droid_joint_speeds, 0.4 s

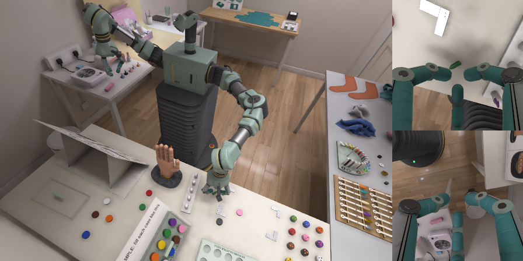R joints 149 45 -114 104 -91 125 -128, 375 -250 322, 0 0 -100, 74 -67 -1, 28, tips 0 -22 147, 19 11 147, -19 11 146. L joints 108 43 -123 63 -97 94 -52, 593 406 47, 0 0 -100, 79 -62 0, 21, tips 0 18 133, 16 -9 133, -16 -9 133. Torso joints 214. Base. Camera 999 452 844, -63 -25 -73, -41 91 6

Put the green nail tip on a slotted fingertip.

[0.00, 0.00, 0.00, 0.00, 0.00, 0.00, 0.00, 0.80, 0.000, 0.000, 0.000, 0.000, 0.000, 0.000, 0.000, 0.000, 0.000, -0.02, 0.01, 0.01, 0.01, 0.00, -0.03, 0.05, 0.85, 0.000, 0.000, 0.000, 0.000, 0.000, 0.000, 0.000, 0.000, 0.000, 0.000, 0.000, 0.000, 0.000]
